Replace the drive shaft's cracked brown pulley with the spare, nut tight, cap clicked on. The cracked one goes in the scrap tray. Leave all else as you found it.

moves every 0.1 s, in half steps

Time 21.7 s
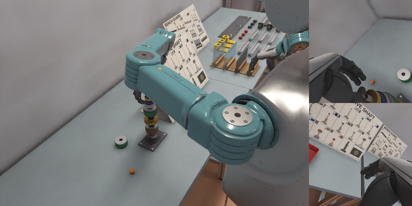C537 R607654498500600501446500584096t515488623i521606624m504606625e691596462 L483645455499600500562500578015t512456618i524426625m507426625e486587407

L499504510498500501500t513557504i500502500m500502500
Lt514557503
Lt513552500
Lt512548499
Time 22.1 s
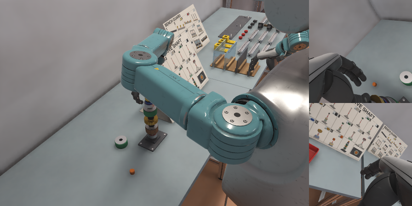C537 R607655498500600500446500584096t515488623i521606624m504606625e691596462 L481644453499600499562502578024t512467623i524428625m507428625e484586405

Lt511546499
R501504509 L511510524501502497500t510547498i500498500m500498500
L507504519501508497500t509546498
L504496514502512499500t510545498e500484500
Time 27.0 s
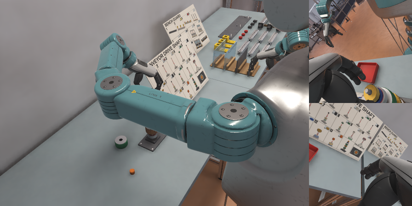C537 R607655499500600500446500584096t515488623i521606624m504606625e691595462 L485642459499600500402499481044t515483624i524424625m507424625e469595389

L499514498
L499524498
L500528500
L500526500t500496500i500504500m500504500
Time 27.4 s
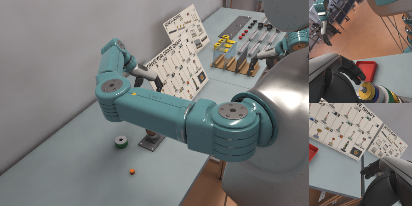C537 R607655499500600500446500584096t515488623i521606624m504606625e691595462 L485647459499600500402499481044t515483624i524424625m507424625e469597388

L500518500t500490500i500509500m500510500
Lt500488500i500512500m500512500
Lt501491498i500504499m499504498
L500500500t502475492i499510497m499511495
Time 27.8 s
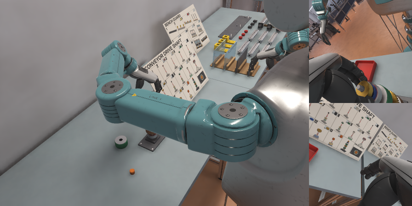C537 R607655499500600500446500584096t515488623i521606624m504606625e691595462 L485648459499600499402499481028t515475624i524432625m506432625e469598388

Lt505458480i497519493m499519490
Lt506453475i497523491m499523489
Lt506452472i497525490m499525488
L503498501500492500500t506452471i496526489
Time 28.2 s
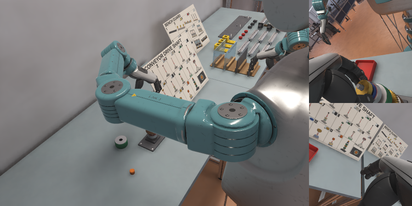C537 R607655499500600500446500584096t515488623i521606624m504606625e691595462 L485649459499600500402499481024t516472624i525433625m507432624e469599388

L502498499500480500500
L502498499500472500500t506452472i496524490e483494470
L501498502500468500500t508453473m494525488
L499498503500468500500t509455475i497522492m494524489
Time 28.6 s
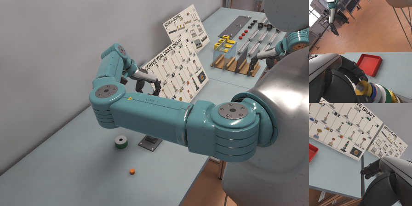C537 R607655499500600500446500584096t515488623i521606624m504606625e691595462 L485649458499600499408499461022t511472623i526434624m502434624e466598383

L501498502502468499500t510458478i496519493m498522490
L502498503502466499500t510462481i495519493m505515493
L502498503502466499500t511464483i496518493m504515493
L504498502501466502500t511466485i495517494m503514494
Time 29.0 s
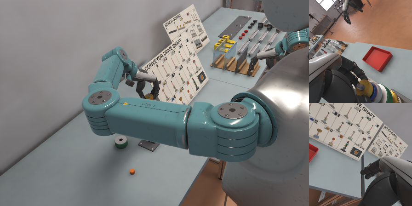C537 R607655499500600500446500584096t515488623i521606624m504606625e691595462 L485649459500600500420500440022t510471623i525433625m505435624e463598377

L504498500500466500500t511467486
L503498498500466500500t512468486m500513494e489486476
L503498498500470500500
L503498498500478500500t515466485i497518494m499514494
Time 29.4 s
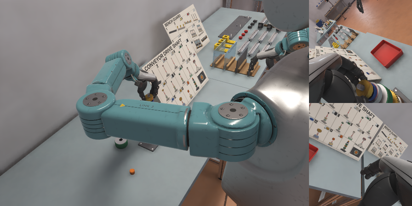C537 R607655499500600500446500584096t515488623i521606624m504606625e691595462 L485649459500600500435499424022t507470622i524433625m506435624e461596372

Lt517463482i496521492m499516493
Lt518462481
Lt519462481m500516493
hold
